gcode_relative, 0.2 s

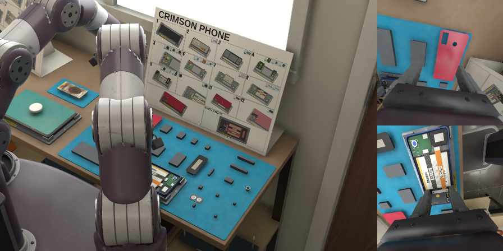R 368 37 42, 0 1 -100, -100 2 0, 45. L 524 175 68, 0 -1 -100, 100 -2 0, 84. Base. Camera -397 -586 1066, 63 38 -67, 52 -85 1

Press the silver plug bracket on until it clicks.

T1 G91 G1 X0.2 Y0.1 Z-0.3 A0.0 B0.0 C0.0 S6.1
